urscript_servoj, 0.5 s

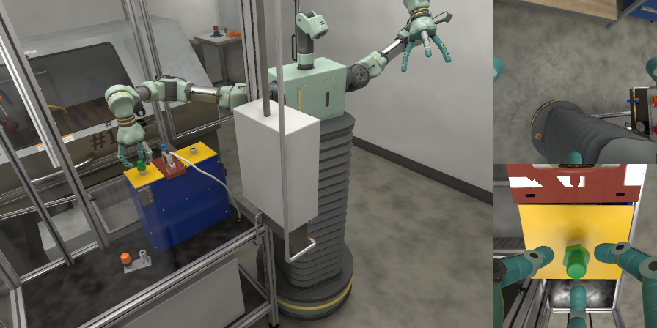R joints 79 129 -68 92 -129 130 115, 40 -698 398, 0 0 -100, 96 -29 0, 48, tips 0 -32 147, 29 13 146, -25 19 146. L joints 30 108 31 127 -89 113 -30, 269 342 616, 55 -18 -81, 58 -61 53, 142, tips 0 82 147, 71 -41 147, -71 -41 147. Torso joints 438. Base. Camera 1161 -658 1001, -80 26 -53, 36 93 -9
servoj([1.3810, 2.2546, -1.1876, 1.6020, -2.2593, 2.2629, 2.0000]) # right
rq_move(169) # right
set_thumb([0.000, -0.032, 0.147]) # right
set_index([0.029, 0.013, 0.146]) # right
set_middle([-0.025, 0.019, 0.146]) # right
servoj([0.5306, 1.8778, 0.5468, 2.2133, -1.5480, 1.9651, -0.5173]) # left
rq_move(0) # left
set_thumb([0.000, 0.082, 0.147]) # left
set_index([0.071, -0.041, 0.147]) # left
set_middle([-0.071, -0.041, 0.147]) # left
set_torso([0.438])
set_base([0.000, 0.000, 0.0000])

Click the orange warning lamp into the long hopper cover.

servoj([0.9754, 2.2428, -0.9535, 1.2556, -2.0797, 2.2570, 1.2831]) # right
rq_move(166) # right
set_thumb([0.000, -0.033, 0.146]) # right
set_index([0.028, 0.016, 0.146]) # right
set_middle([-0.028, 0.017, 0.146]) # right
servoj([0.5292, 1.8790, 0.5473, 2.2135, -1.5470, 1.9637, -0.5167]) # left
set_base([0.000, 0.000, -0.0002])
